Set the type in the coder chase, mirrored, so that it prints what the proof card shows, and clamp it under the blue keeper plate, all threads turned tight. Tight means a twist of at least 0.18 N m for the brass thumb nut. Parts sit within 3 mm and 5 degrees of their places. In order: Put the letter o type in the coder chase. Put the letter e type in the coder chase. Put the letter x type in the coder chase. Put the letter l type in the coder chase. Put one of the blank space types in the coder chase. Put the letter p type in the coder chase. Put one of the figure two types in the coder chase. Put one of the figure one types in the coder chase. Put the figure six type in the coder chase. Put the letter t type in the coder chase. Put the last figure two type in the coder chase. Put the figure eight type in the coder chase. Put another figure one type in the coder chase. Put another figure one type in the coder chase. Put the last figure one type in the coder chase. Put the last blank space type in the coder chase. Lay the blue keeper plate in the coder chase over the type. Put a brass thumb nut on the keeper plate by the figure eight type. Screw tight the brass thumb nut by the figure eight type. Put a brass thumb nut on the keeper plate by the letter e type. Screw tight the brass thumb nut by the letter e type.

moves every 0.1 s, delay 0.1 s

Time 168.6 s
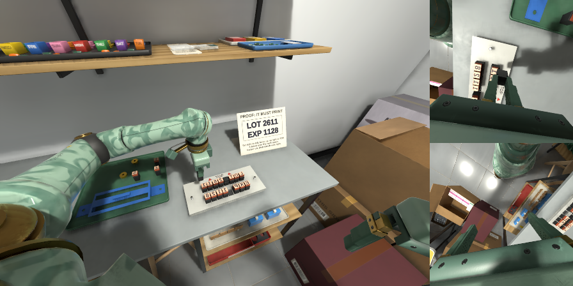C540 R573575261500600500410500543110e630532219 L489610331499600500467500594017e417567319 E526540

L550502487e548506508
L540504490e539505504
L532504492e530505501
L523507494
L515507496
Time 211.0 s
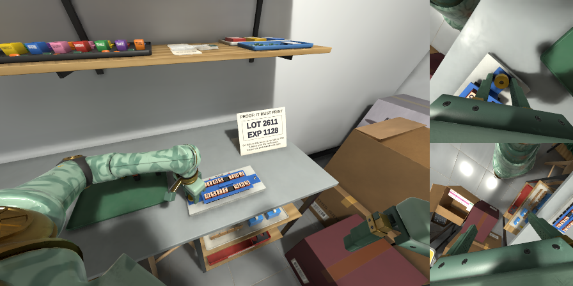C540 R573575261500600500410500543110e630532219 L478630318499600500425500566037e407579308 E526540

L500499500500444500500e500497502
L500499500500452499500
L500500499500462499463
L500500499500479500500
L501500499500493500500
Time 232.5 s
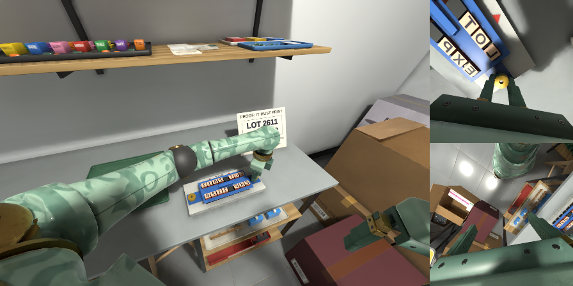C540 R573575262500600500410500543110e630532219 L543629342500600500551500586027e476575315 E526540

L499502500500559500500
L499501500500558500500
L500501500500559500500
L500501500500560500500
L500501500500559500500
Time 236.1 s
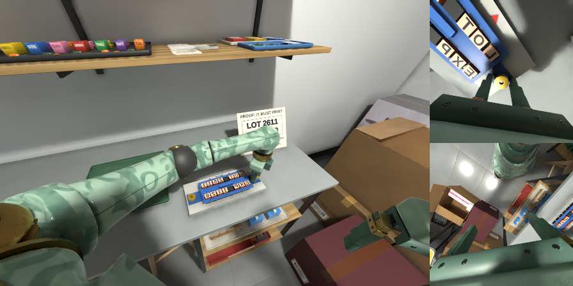C540 R573575261500600500410500543110e630532219 L543630342500600500544500590037e476575315 E526540

L500499500500443500500
L500500500500443500500
L500500499500443500500
L499499499500443500500
L499499500500443500500
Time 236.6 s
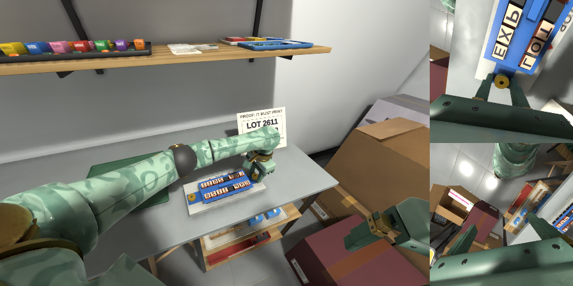C540 R573575261500600500410500543110e630532219 L543630342500600500445500584037e476574316 E526540

L500499500500443500500
L500499499500443500500
L500499499500443500500
L500499500500442499500
L500499500500447499500
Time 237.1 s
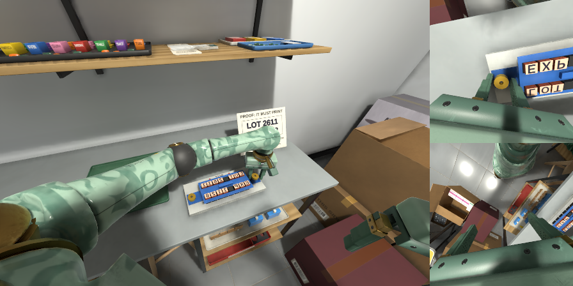C540 R573575261500600500410500543110e630532219 L543629342499600500400499496037e476573316 E526540

L500500500500457500500
L500500500500471500463
L500499499500487500500
hold
L500499500500500500500
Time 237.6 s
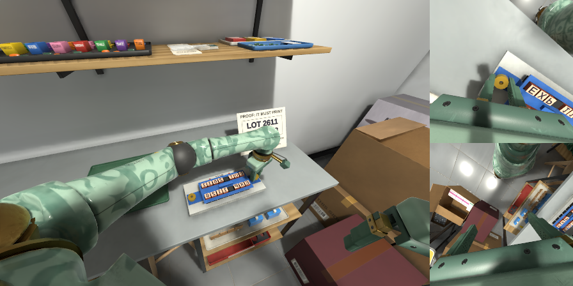C540 R573575261500600500410500543110e630532219 L543629342500600499424500435027e476573317 E526540

L500499500500508500500
L500499500500522500500
L500499500500538500500
L500499500500549500500
L500499500500555500500
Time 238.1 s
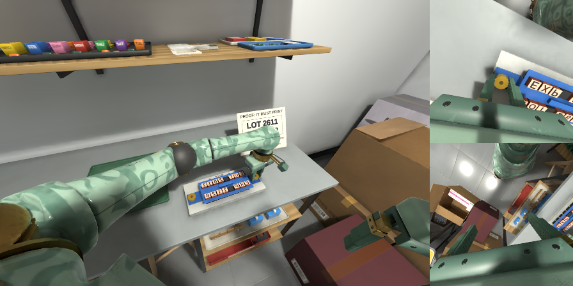C540 R573575261500600500410500543110e630532219 L543629342500600499408500460027e476573316 E526540

L500499500500557500500
L500499500500558500500
L500499500500558500500
L500499500500557500500
L500499500500557500500
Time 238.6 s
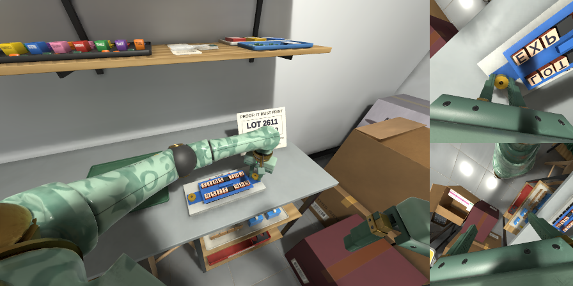C540 R573575261500600500410500543110e630532219 L543630342500600499418500557027e476574316 E526540

L500499500500557500500
L500499500500557500500
L500499500500558500500
L500499500500558500500
L500499499500557500500
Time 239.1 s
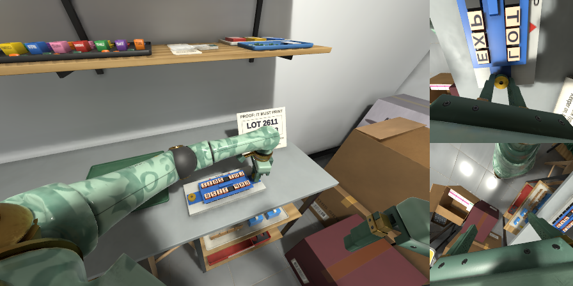C540 R573575261500600500410500543110e630532219 L543630342500600500497500600027e476575315 E526540

L500499499500557500500
L500500499500557500500
L500500499500557500500
L500500499500557500500
L500500499500558500500
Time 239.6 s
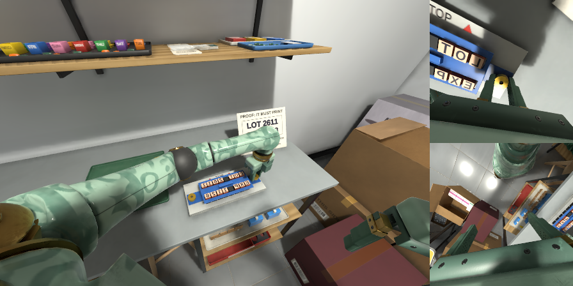C540 R573575261500600500410500543110e630532219 L543630342500600500584500554027e476576315 E526540

L499500499500558500500
L499500499500557500500
L499500499500557500500
L499500499500557500500
L499500499500557500500
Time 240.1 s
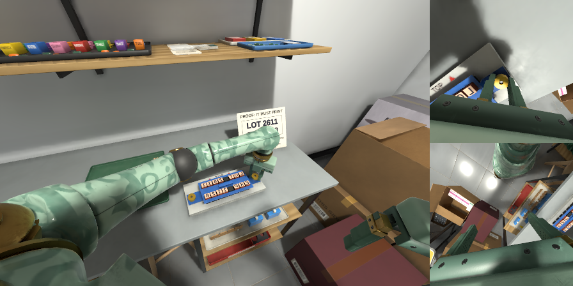C540 R573575261500600500410500543110e630532219 L543630342500600500589500454027e476576314 E526540

L499500499500557500500
L499500499500553500500
L499500499500544500500
L499500500500529500500
L499500500500514500500
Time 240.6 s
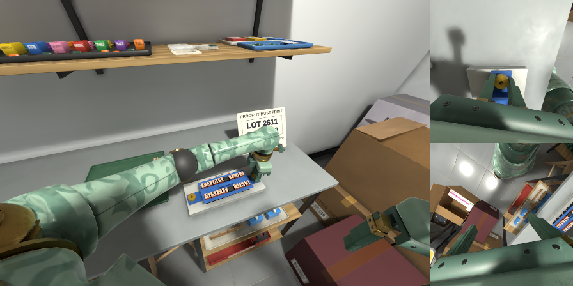C540 R573575261500600500410500543110e630532219 L543630342500600500511500401027e476577314 E526540

hold
hold
L499500500500500500510
hold
hold
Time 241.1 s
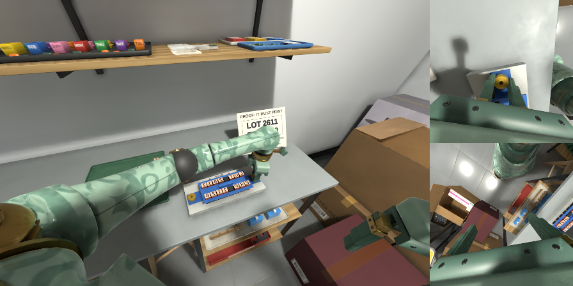C540 R573575261500600500410500543110e630532219 L543630342500600500492500400029e476577314 E526540

hold
L500499499500497500500
L500499499500485500500
L499499500500470500500
L499499500500456500500
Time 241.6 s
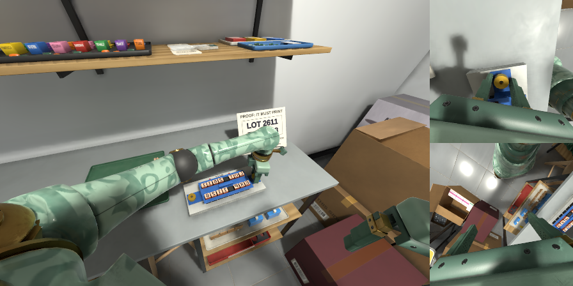C540 R573575261500600500410500543110e630532219 L543630342500600499496499400037e476577314 E526540

L500499500500448500500
L500499499500444500500e500496502
L500499499500443500500
L500500499500442500500
L500500500500442500500
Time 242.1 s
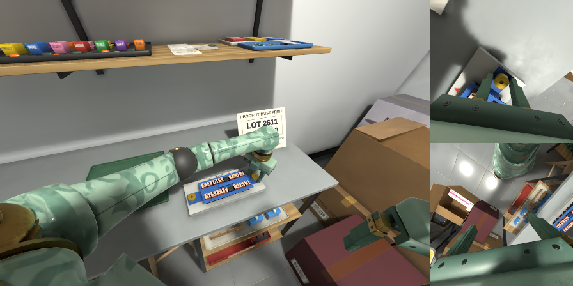C540 R573575262500600500410500543110e630532219 L543630342500600499573500431037e476576315 E526540

L500500500500443501500
L499499500500443501500
L499499499500443500500
L499499500500443500500
L500500500500443500500
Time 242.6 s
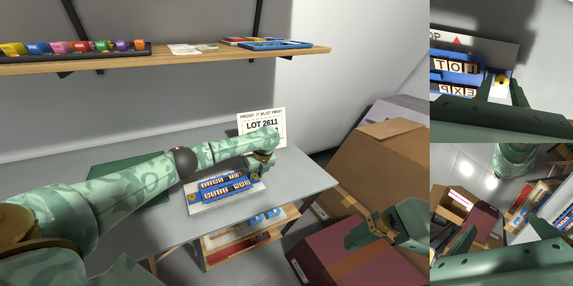C540 R573575262500600500410500543110e630532219 L543630342500600499596501528037e476576315 E526540

L500499499500443500500
L500499499500443500500
L500499500500443500500
L500500500500443500500
L500500499500442500500
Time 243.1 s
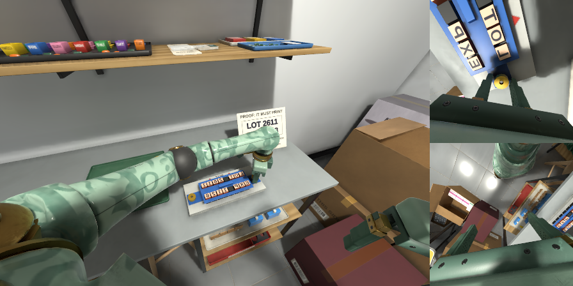C540 R573575262500600500410500543110e630532219 L543630342500600499515501599037e476575315 E526540

L500499499500443500500e499496503
L500499500500443500500
L499499500500443500500
L500500499500443500500
L500499499500443500500
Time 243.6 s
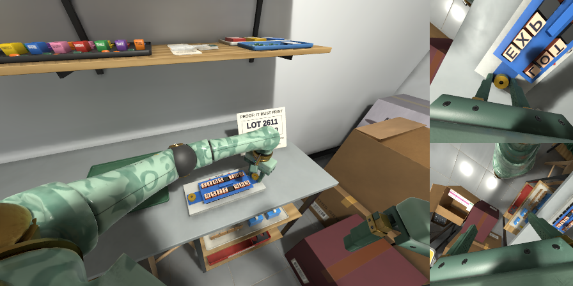C540 R573575261500600500410500543110e630532219 L543630342500600500422500563037e476574316 E526540

L500499499500443500500
L500499500500443499500
L500499500500444499500
L499499500500452500500
L500500500500463500463
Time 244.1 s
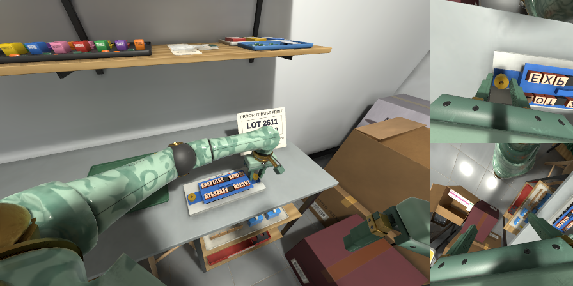C540 R573575261500600500410500543110e630532219 L543630342500600500406500466037e475573316 E526540

L500500500500479500500
L500500499500492500500
hold
L500500499500503500500
L500500499500515500500
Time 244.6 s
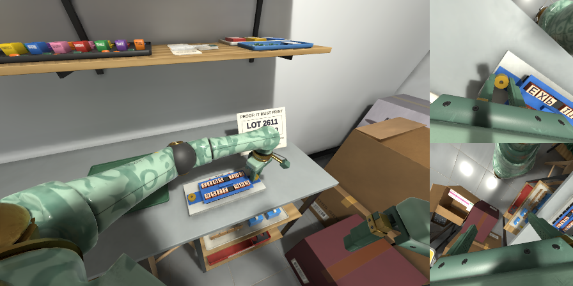C540 R573575261500600500410500543110e630532219 L543630342500600500424500435027e475573317 E526540

L500500499500530500500
L500500499500544500500
L500500499500553500500
L500500499500556500500
L500500499500557500500
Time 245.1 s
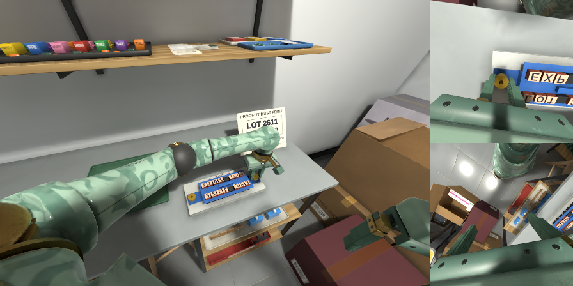C540 R573575261500600500410500543110e630532219 L543630342500600500401500489027e476573316 E526540

L500500499500557500500
L500500499500557500500
L499500499500557500500
L499500499500558500500
L499500499500558500500
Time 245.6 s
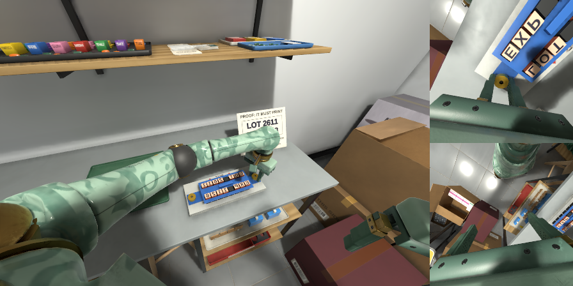C540 R573575261500600500410500543110e630532219 L543630342500600500439500579027e476574316 E526540

L499500499500557500500
L499500499500557500500
L499500499500557500500
L499500500500557500500
L499500500500558500500
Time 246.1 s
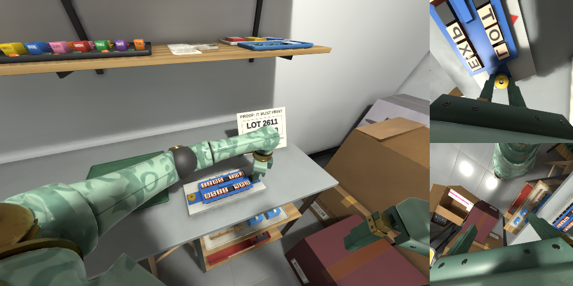C540 R573575261500600500410500543110e630532219 L543630342500600499537500593027e476575315 E526540

L499500500500558500500
L499500500500557500500
L499500500500557500500
L499500500500557500500
L499500500500557500500
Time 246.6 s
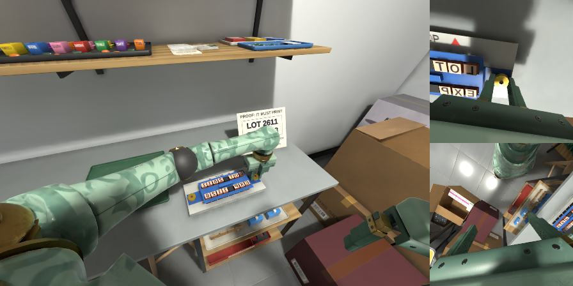C540 R573575262500600500410500543110e630532219 L543630342500600499599500514027e476576315 E526540

L499500500500557500500
L499500500500557500500
L499500500500557500500
L499500500500557500500
L499500500500556500500
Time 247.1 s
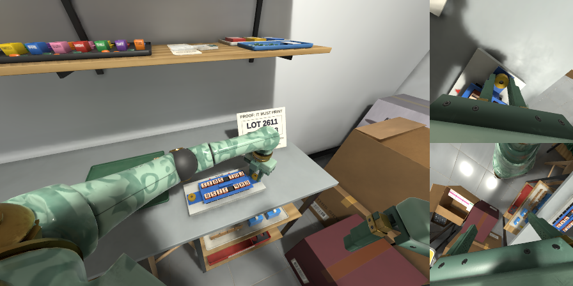C540 R573575262500600500410500543110e630532219 L543630342500600500563500422027e476577314 E526540

L500500500500548500500
L500500500500537500500
L499500500500521500500
L499500500500508500500
hold
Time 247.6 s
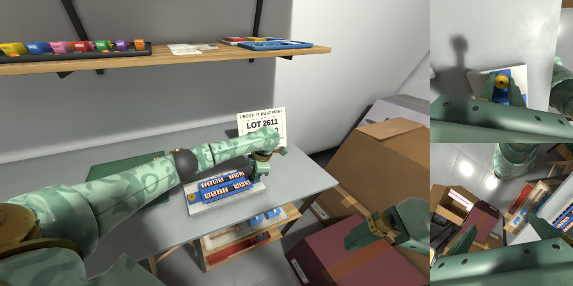C540 R573575261500600500410500543110e630532219 L543630342500600500493500400027e476577314 E526540

hold
L500500500500500500510
hold
hold
hold
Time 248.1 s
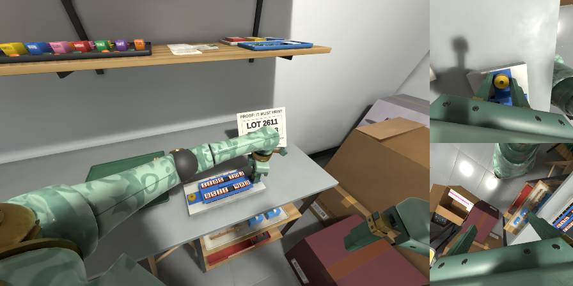C540 R573575261500600500410500543110e630532219 L543630342500600500492500400037e477577314 E526540

L500499499500497500500
L500499499500485500500
L500499499500470500500
L499500500500456500500
L499500500500448500500
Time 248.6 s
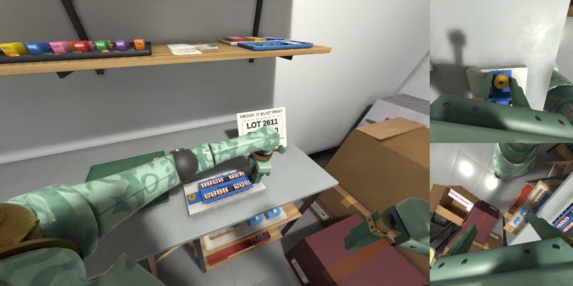C540 R573575261500600500410500543110e630532219 L543630342500600500506500400037e477577314 E526540

L500500500500444500500
L500499499500443500500e499497503
L500499499501443500500
L499499500500442500500
L499499500500442500500
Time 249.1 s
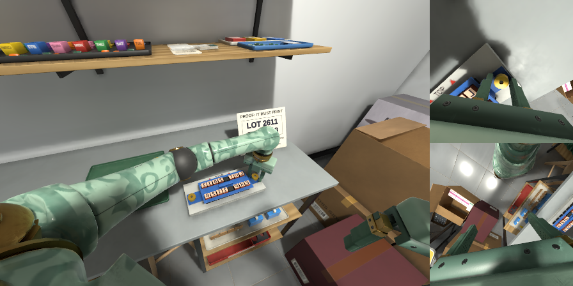C540 R573575261500600500410500543110e630532219 L543630342500600499585500448037e476576315 E526540

L500499500500443500500
L500500499500443500500
L500500499500443500500
L500499500500443500500
L500499500500443500500
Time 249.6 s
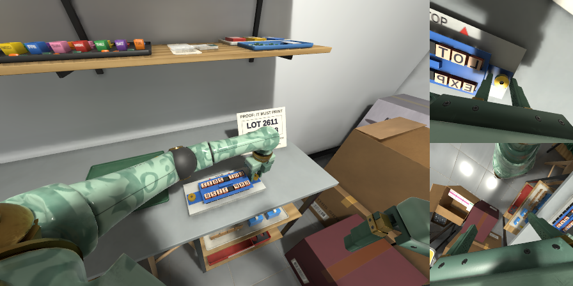C540 R573575261500600500410500543110e630532219 L543630342500600500583500556037e476576315 E526540

L500499499500443500500
L500499499500443500500
L500499500500443500500
L499500500500442500500
L500500499500443500500
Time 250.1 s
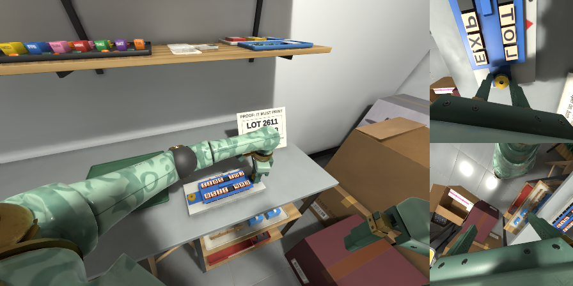C540 R573575261500600500410500543110e630532219 L543630342500600500505500600037e476575315 E526540

L500499499500443500500
L500499499500443500500
L499500500500443500500
L499500500500443499500
L500499500500442499500
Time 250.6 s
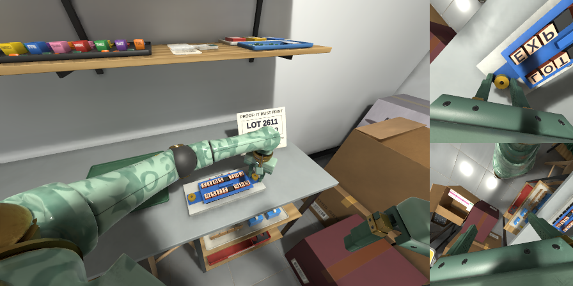C540 R573575261500600500410500543110e630532219 L543630342499600500416500555037e476574316 E526540

L500499499500443500500e499495502
L500499499500445500500
L500499500500452500500
L500500500500462500463
L500499500500478500500
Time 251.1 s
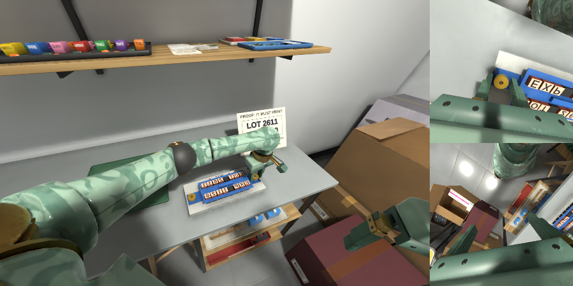C540 R573575261500600500410500543110e630532219 L543630342500600500413500451037e476573316 E526540

hold
hold
L500499500500503499500
L500500500500515499500
L500500500500530500500
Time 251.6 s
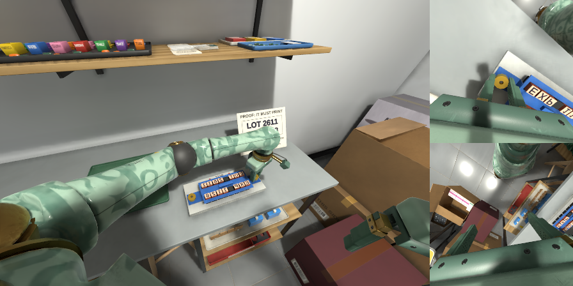C540 R573575261500600500410500543110e630532219 L543630342500600500423499436027e476573317 E526540

L500500499500544500500
L500500499500553500500
L500500500500557500500
L500500500500557500500
L500500500500557500500
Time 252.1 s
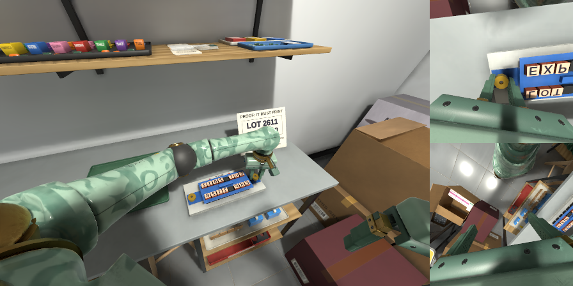C540 R573575261500600500410500543110e630532219 L543630342500600500400500499027e476574316 E526540

L500500500500557500500
L500500500500557500500
L500500500500557500500
L500500500500557500500
L500500500500558500500
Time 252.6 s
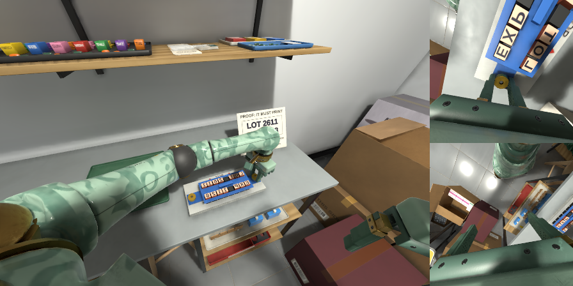C540 R573575261500600500410500543110e630532219 L543630342500600500457500590027e476575315 E526540

L500500499500558500500
L500500499500557500500
L500500499500557500500
L500500500500557500500
L499500500500557500500
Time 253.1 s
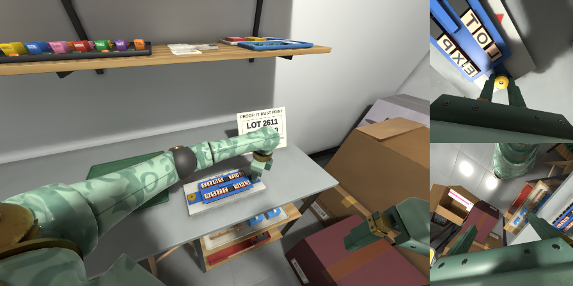C540 R573575261500600500410500543110e630532219 L543630342500600500547500588027e476575315 E526540

L499500500500557500500
L499500499500557500500
L499500499500558500500
L499500499500558500500
L499500499500557500500
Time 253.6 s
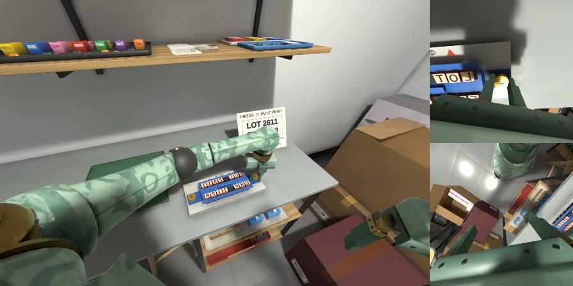C540 R573575261500600500410500543110e630532219 L543630342500600500600500494027e476576314 E526540

L499500499500557500500
L499500499500557500500
L499500500500557500500
L499500500500556500500
L499500500500548500500
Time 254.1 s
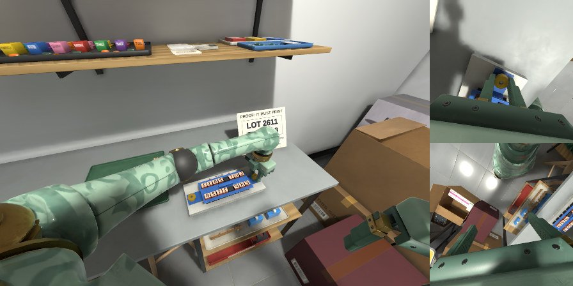C540 R573575261500600500410500543110e630532219 L543630342500600499546499411027e476577314 E526540

L499500500500537500500
L499500500500521500500
L499500500500508500500
hold
hold
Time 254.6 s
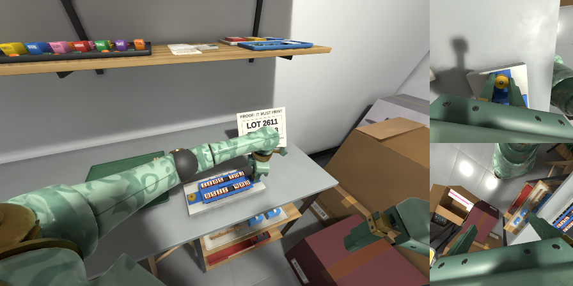C540 R573575261500600500410500543110e630532219 L543630342500600499492499400027e476577314 E526540

L499500500500500500510
hold
hold
hold
L500499499500497500500
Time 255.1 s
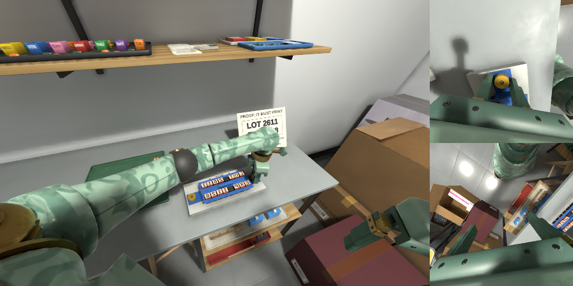C540 R573575261500600500410500543110e630532219 L543630342500600499492499400037e476577314 E526540

L500499499500485500500
L500499499500470500500
L500500500500456500500
L500500500500447500500
L500499500501443500500
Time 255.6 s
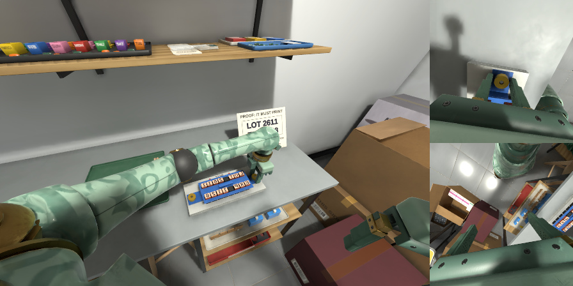C540 R573575261500600500410500543110e630532219 L543630342500600499540499408037e476577314 E526540

L500499499501442500500
L500499499500442500500e499497502
L499500500500442500500
L499499500500442500500
L499500499500443500500
